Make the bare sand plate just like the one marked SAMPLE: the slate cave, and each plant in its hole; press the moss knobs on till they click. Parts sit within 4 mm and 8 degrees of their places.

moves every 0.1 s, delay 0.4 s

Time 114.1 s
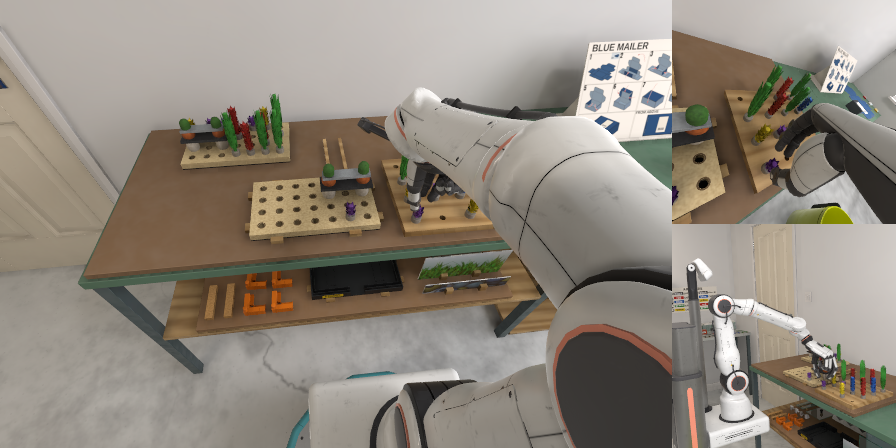C550 R550631376500600499570501571030t521541677i533592678m509592678r486557594l470556585e534533252

R500516499
R500514499t500506500i500495500m500495500
R500511500t500505500i500495500m500495500
R500506500t501500500i500499500m500495500
Rt501504498i500498499m499499499l500500499
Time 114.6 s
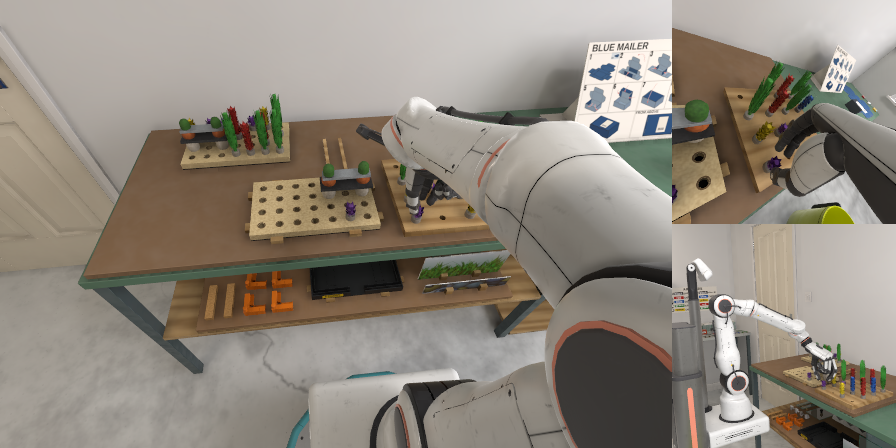C550 R550635376501600500571499571024t521544677i533589678m509590678r486557594l470556585e534533254

Rt501508497i499497498m499499498r500500497l500500497
Rt501512497i499495498m500497498r500500496l501500496
Rr500500496l501501496
Rr500500496l501501496
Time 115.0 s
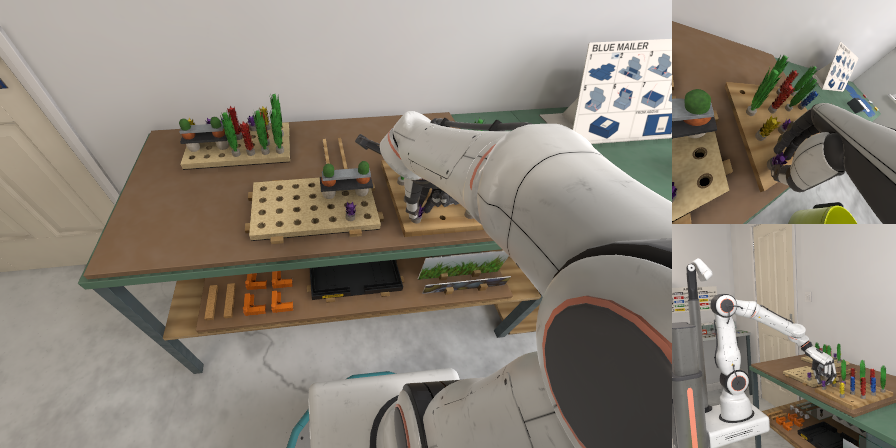C550 R550639376501600500571499571019t521545677i534586678m509585678r486557594l470556585e534532255

Rr500500496l501501497
R500494500r500501496l500501497
R500487500r500501496l500501497
R496478499
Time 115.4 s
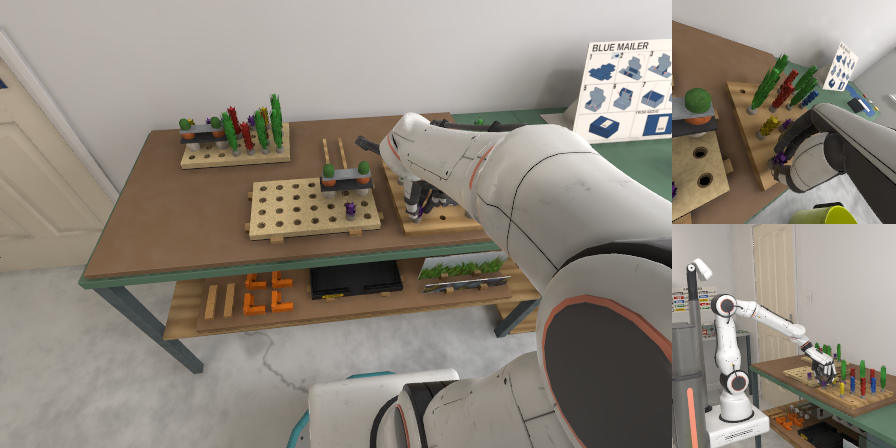C550 R550639376501600500571499571017t521548676i534586678m509586677r486557589l470557580e534532255

R489473499r499501496l500501497
R476471499
R462475498r499501497l500501497
R453481498
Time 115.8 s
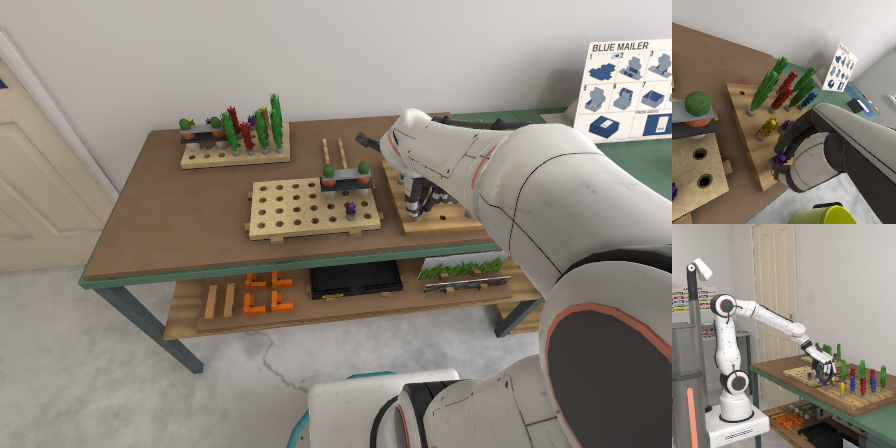C550 R550636376501600500571499571017t521548677i534586678m509586677r486558584l470558576e535533253

R448486499r500502498
R448491499
R446493498
R446496498
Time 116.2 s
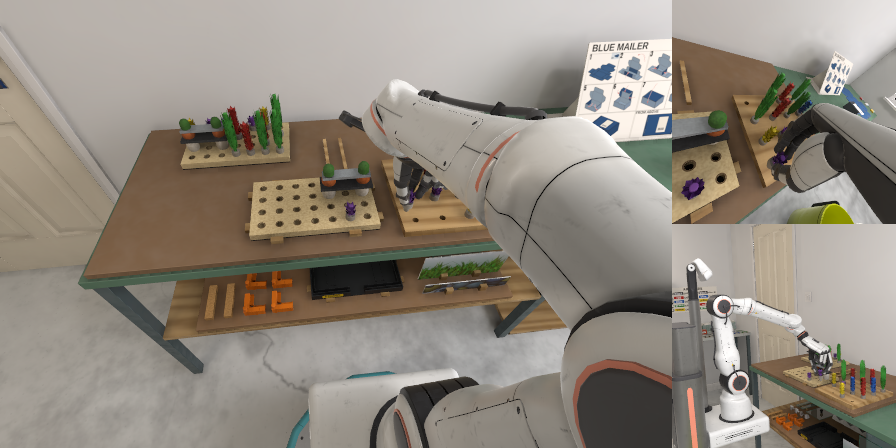C550 R537624375501600501571498571017t521548677i534586678m509586677r486559581l469559573e537533251

R445497498
R446500498
R446502498
R447506498
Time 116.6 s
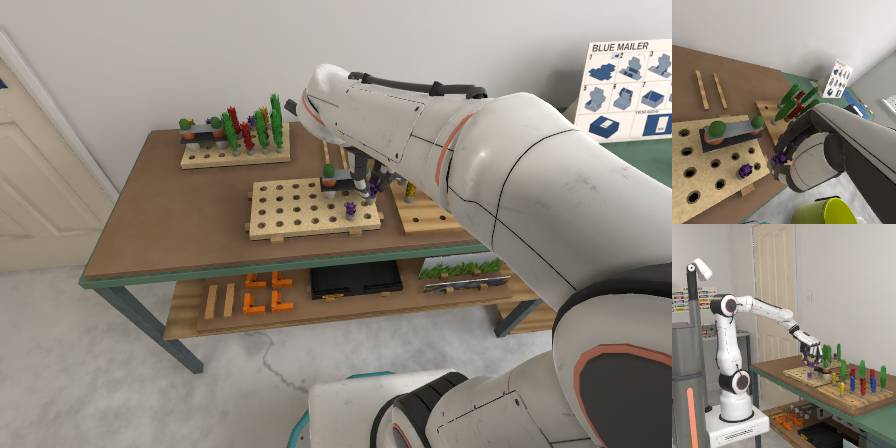C550 R514620375502600501571498571017t521548677i534586678m509586677r486560579l469559572e536532258

R450511498
R461517499
R474522499
R487522499
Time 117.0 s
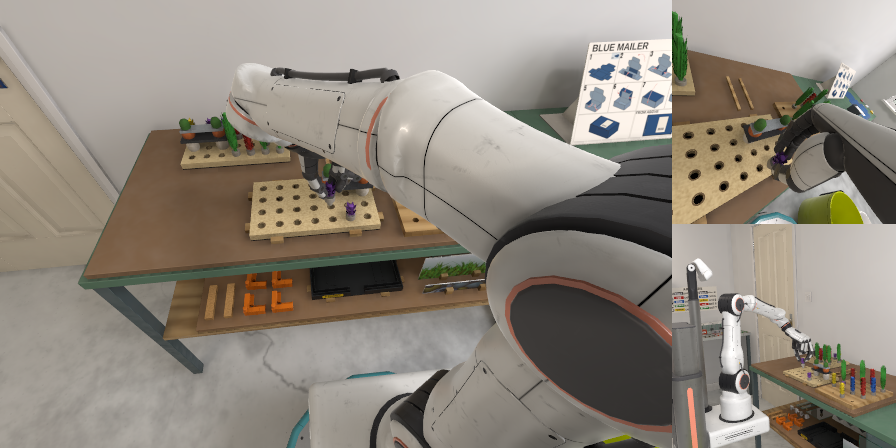C550 R491620375502600501571498571017t521548677i534586678m509586677r486560579l469559572e529533268

R496518499
R500511500
R502505500
R501502500
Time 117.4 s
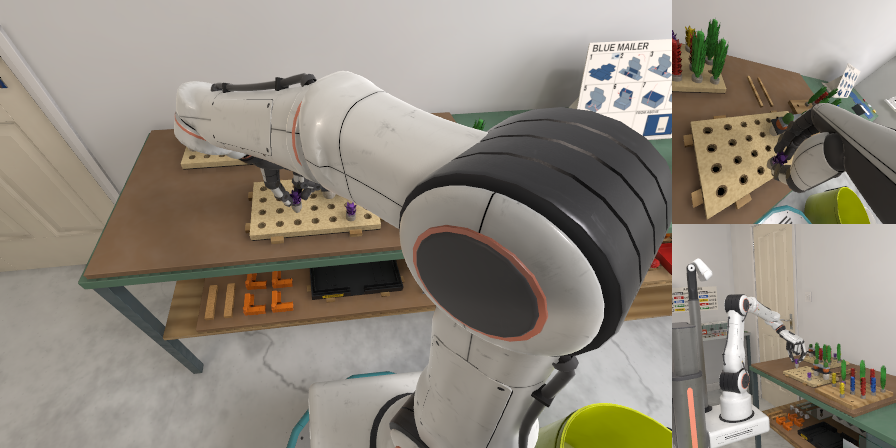C550 R476628375502600500571498571017t521548677i534586678m509586677r486560579l469559572e521534275

R501501499
R501501499
hold
hold
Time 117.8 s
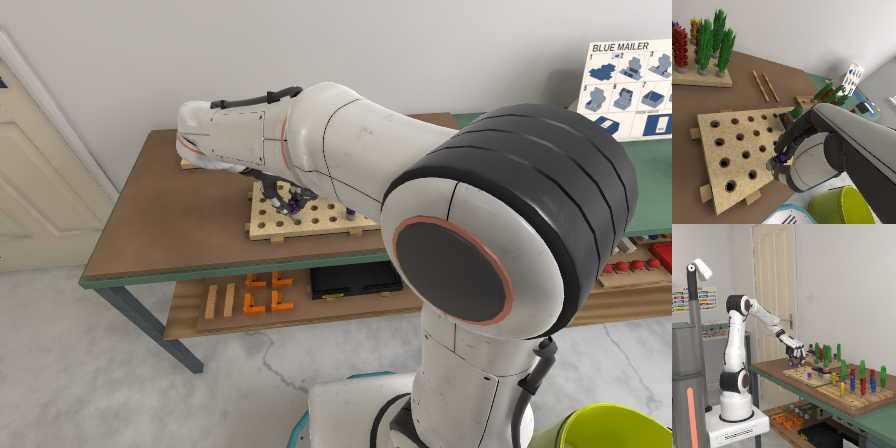C550 R475632375501600500571499571017t521548677i534586678m509586677r486560579l469559572e521535276

hold
R502499500
R504500500
R505500499
R504500499
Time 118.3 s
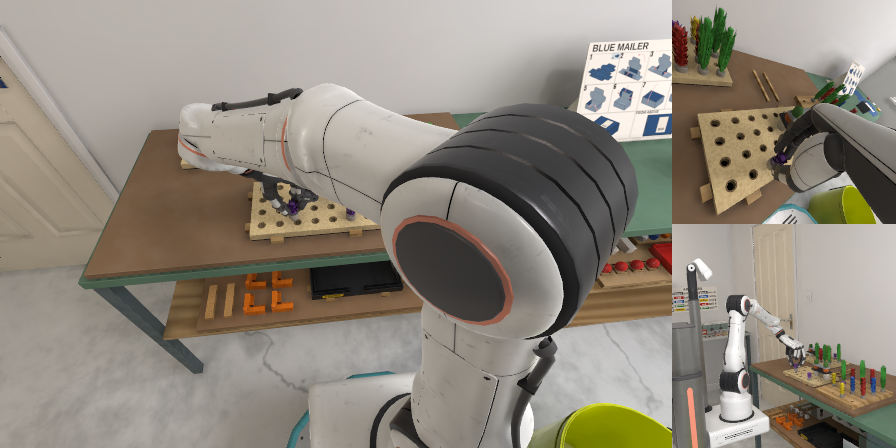C550 R475633375501600500571499571017t521548677i534586678m509586677r486560579l469559572e521535276

R503502500
R504505500
R504507500
R502508500
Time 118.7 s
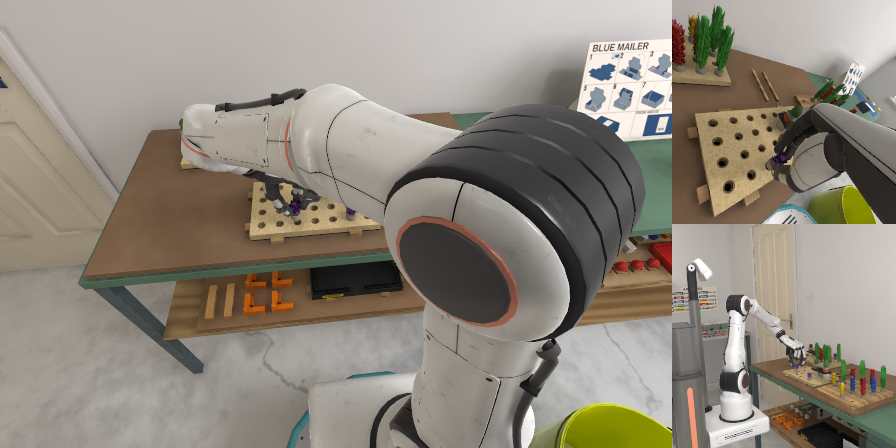C550 R476633375501600500571499571017t521548677i534586678m509586677r486560579l469559572e521534276

R500508499
R500507499
R501505499
hold
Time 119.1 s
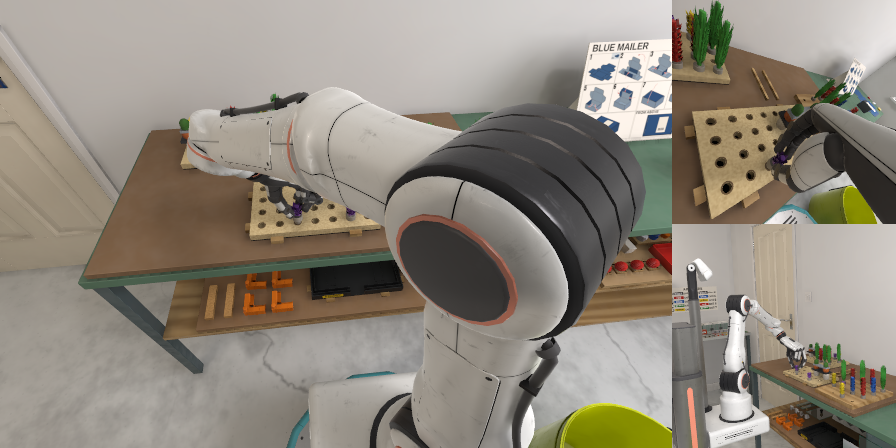C550 R477636375501600500571499571017t521548676i534586678m509586678r486560579l469559572e521535276

hold
Rt501506498i500497499m500498499
R501499500t500502500i500499500m500499500
Rt500499500i500501500m500501500
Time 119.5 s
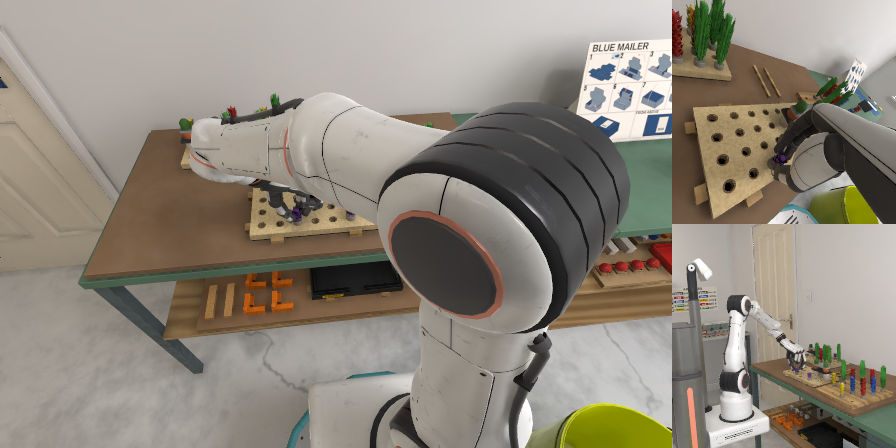C550 R477639375501600500571499571017t521548677i534586678m509586677r486560579l469559572e520535277

Rt500499500i500501500m500501500
Rt500498500i500502500m500502500
Rt500498500i500503500m500503500
R501497500t500495500i500505500m500505500r500499502l500499502
R501489500i500503500r500499505l500498505
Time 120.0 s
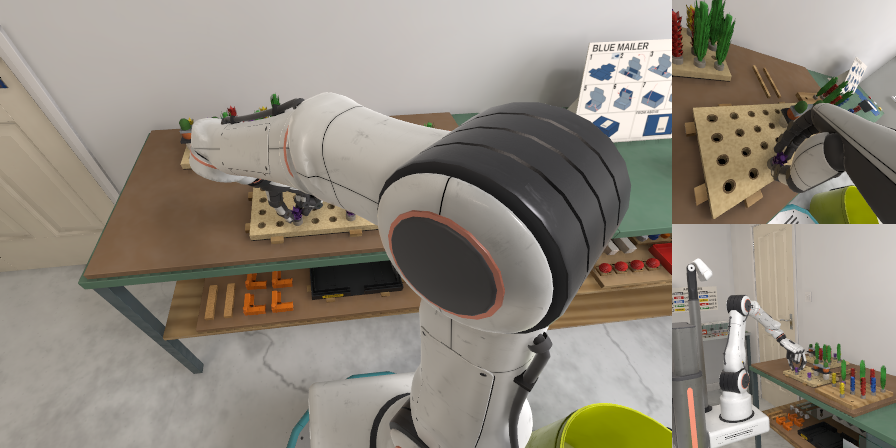C550 R477639375501600500571499571020t521546677i534588678m509587678r486560579l469559572e520535277

R503481500r500498505l500498504
R509476501r500498509l501498507
R518475504l501500505
R532476509r500500505l501500504
R544480512r500500503l500500502
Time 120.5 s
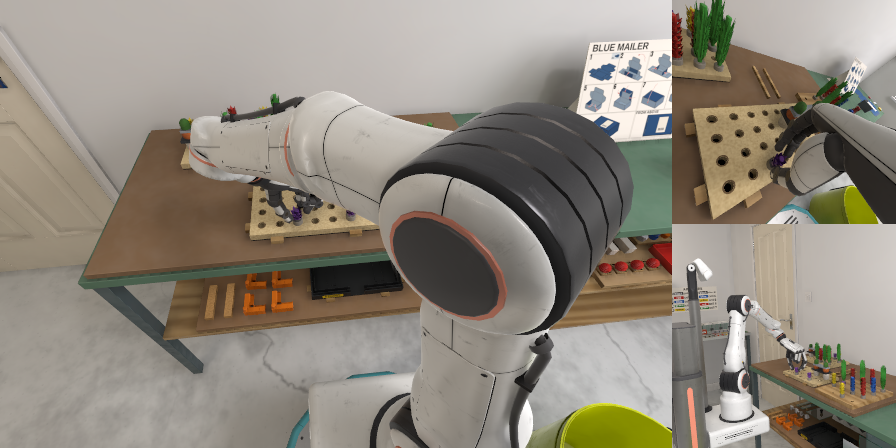C550 R477636375501600500571499571030t521541677i534592678m509592678r486559583l469558575e522534275

R550486513r500500503l500500502
R552490514500500500500l500500502
R554492515
R553493514r500500501l501499501
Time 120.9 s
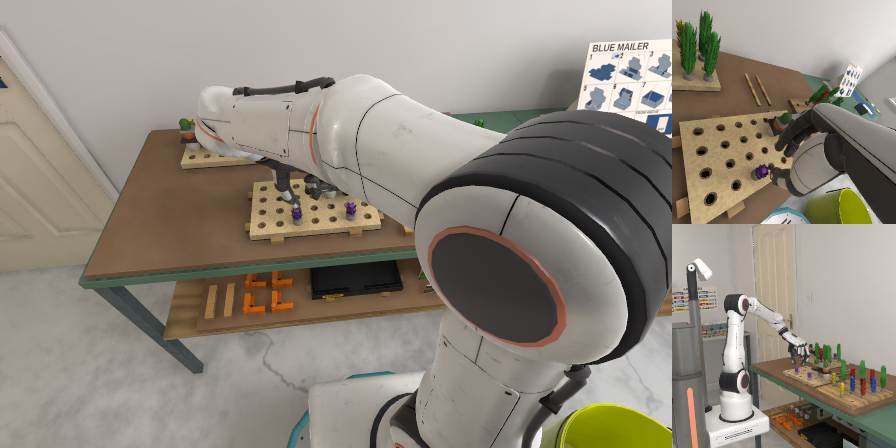C550 R487626378501600500570499571030t521541677i534592678m509592678r486557591l469557581e528533270

R554495514500500499500l501499501
R554496514
R555496515
R552497515
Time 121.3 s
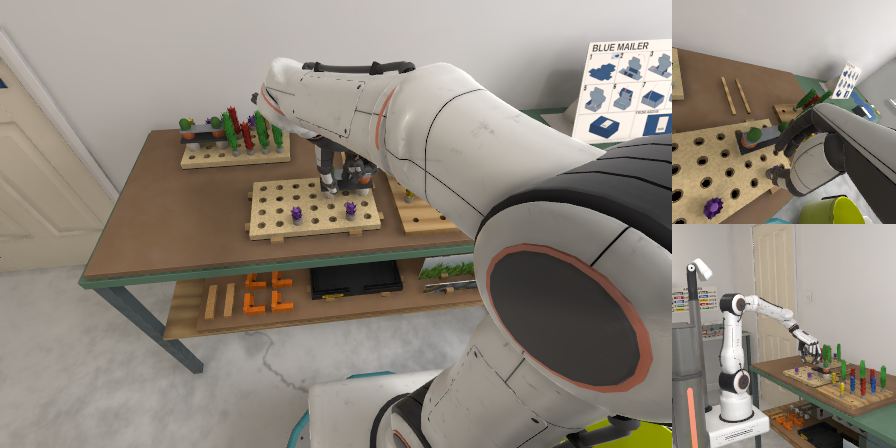C550 R510621383500600499570501571030t521541677i534592678m509592678r486557593l469557583e532532265

R548499513
R540501510501500500500
R527505507
R515509504
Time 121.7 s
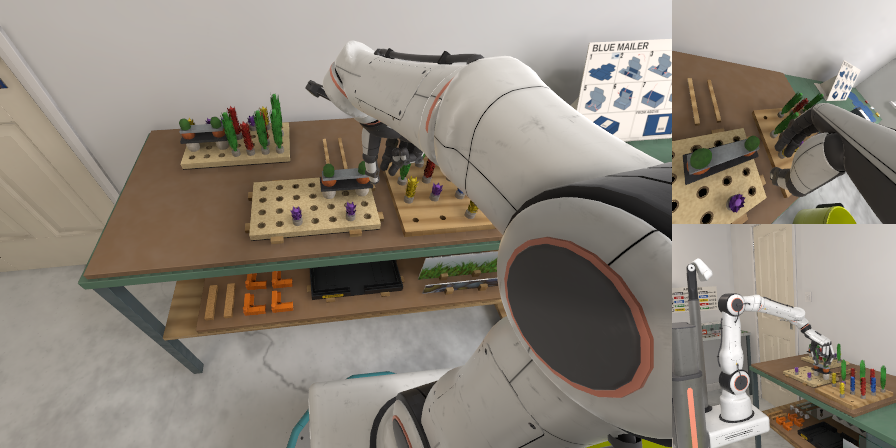C550 R533620389500600499570501572030t521541677i534592678m509592678r486557594l470556584e534532265

R505509501
R501507500
R500505499
hold
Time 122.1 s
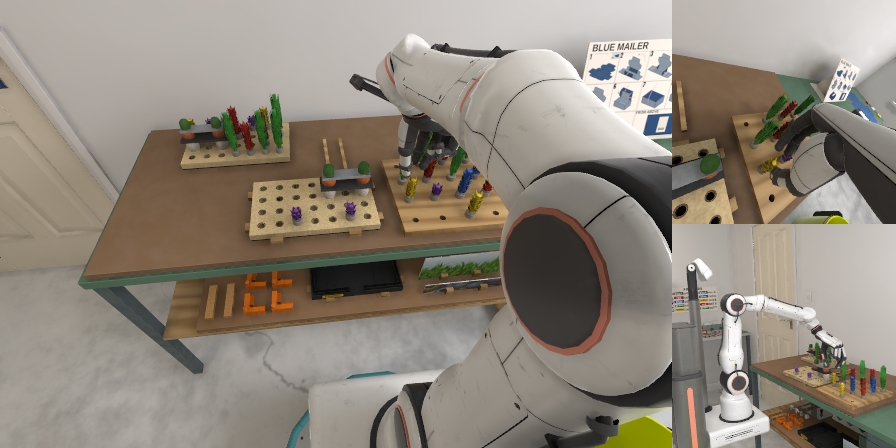C550 R548621393499600499570502572030t521541677i534592678m509592678r486557594l470556584e534532267

hold
R500500500
R500506499
R499515498501501499500t500501500
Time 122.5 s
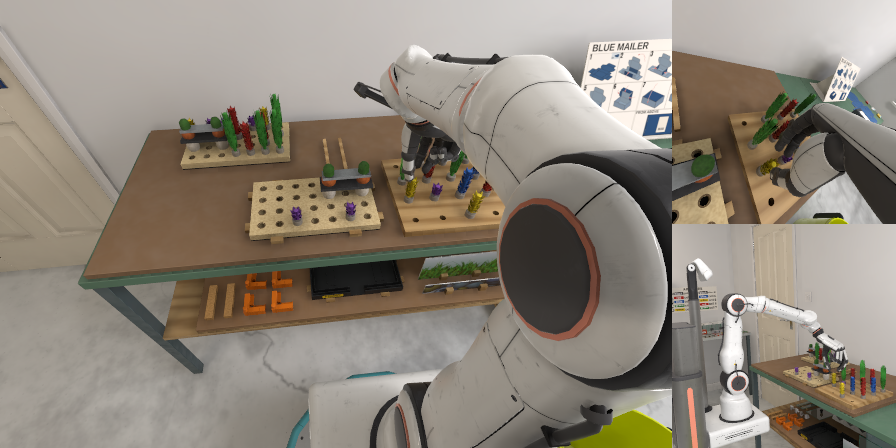C550 R549624393499600499570501572030t521541677i534592678m509592678r486557594l470556584e534532267

R498519498t500505500i500495500m500495500
R499517499
R500511500t500505500i500495500m500495500
Rt500505500i500495500m500495500
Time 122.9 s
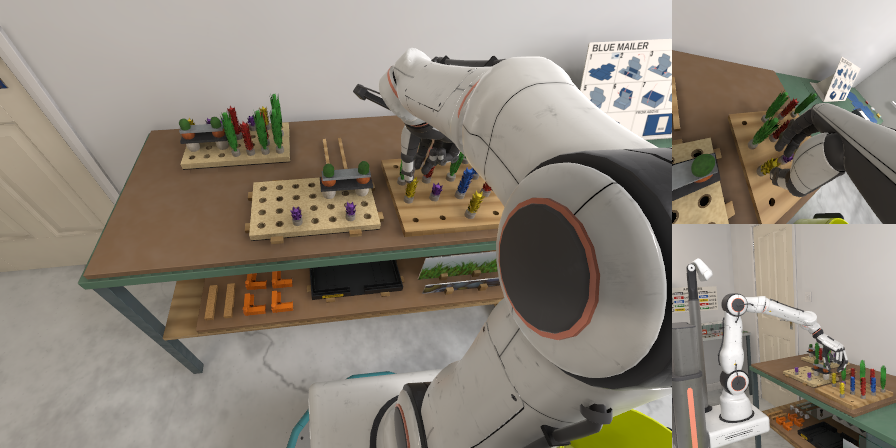C550 R549626393500600499570501571030t521541677i534592678m509592678r486557594l470556584e534533268

Rt500501500i500495500m500495500
Rt500501500i499499500m499499500
Rt500506498i499499499m499499499r500500498l500500499
Rt501510497i499497498m499497498r500500496l501500496
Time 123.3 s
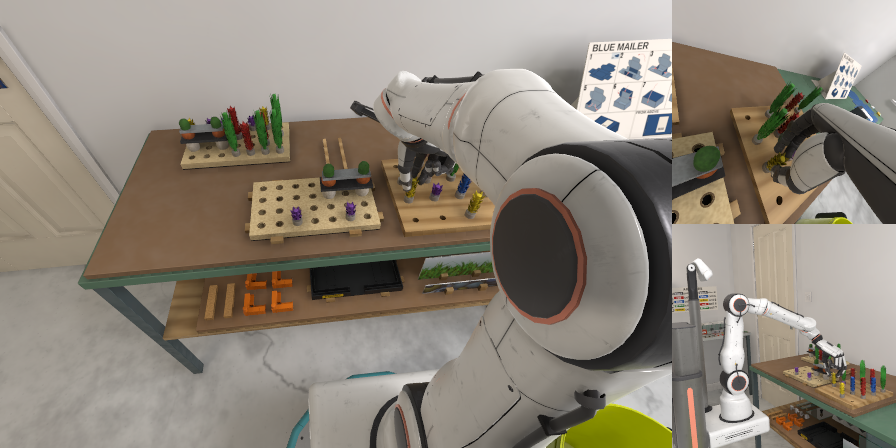C550 R548633393500600500570500571020t521546677i534587678m509587678r486557594l470556584e534533270

Rt501511497r500500496
R501494499m500496498r500500496l501501496
R500486499i499495499m500495498r500500496l501501496
R498475499r500500496
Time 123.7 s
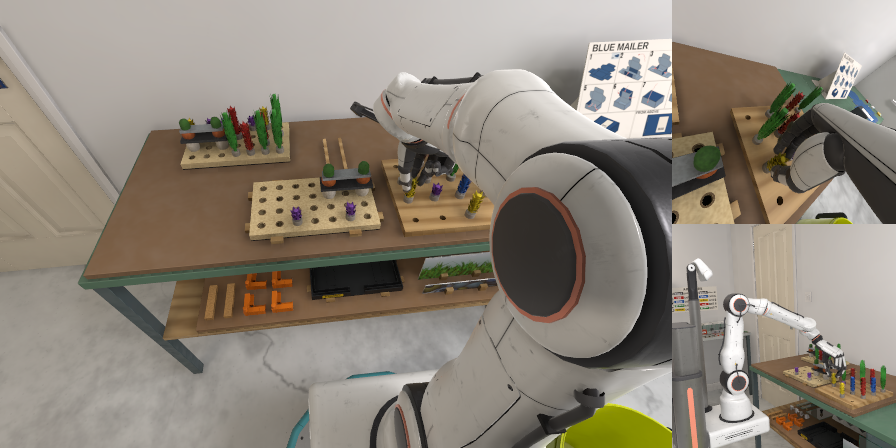C550 R548632393500600500570500571018t521546677i534586678m509586678r486557593l470556584e534533270

R494465498500499500500r500501496l500501497
R486461495500497500500r500501496l500501497
R476464492499496500500
R465470490499494500500r499501496l500501497
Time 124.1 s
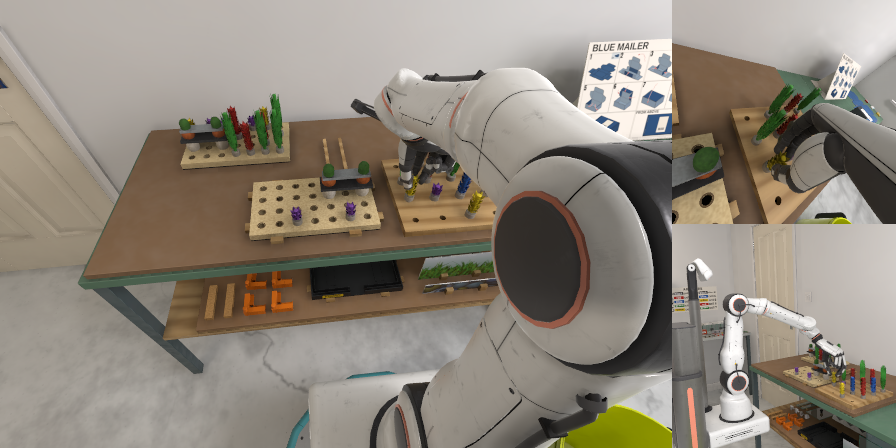C550 R548629393500600500571500571017t522547676i534586678m509586678r486557587l470557578e534532267

R456478489499492500500
R449484487499490501500
R447491486499490501500r500502498l500501499
R446496485500490501500
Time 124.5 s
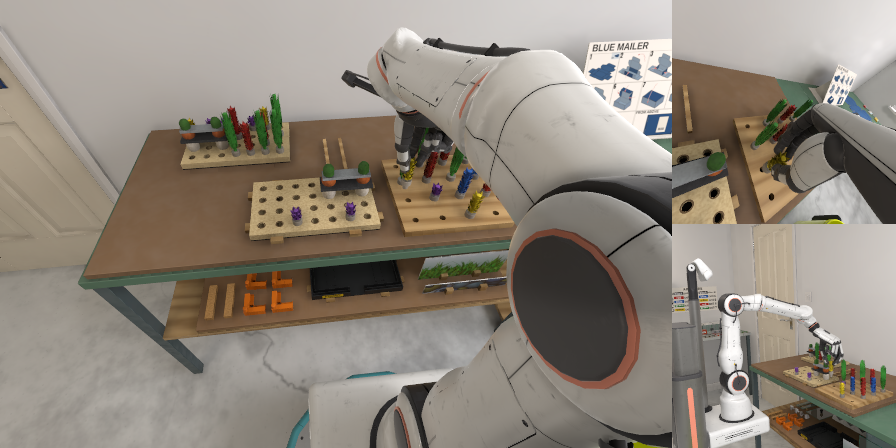C550 R540613391501600500567499574017t521547677i534585678m509586678r486558583l470558575e534532261

R446501485500490501500
R445504485499490501500
R445506486499490501500
R446508486499490502500
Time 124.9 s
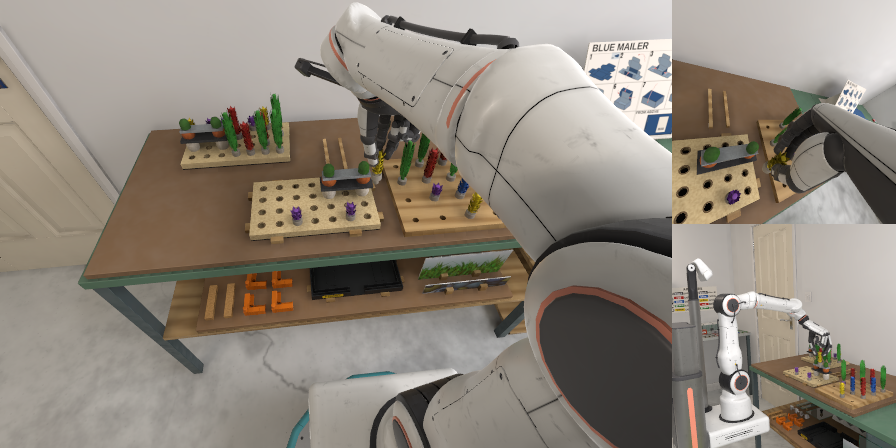C550 R518607386502600500556499583017t522547677i534585678m509586678r486559580l469559573e535532258

R446510485499490502500
R448513486499490501500
R450517487499490501500
R457521489500492502500
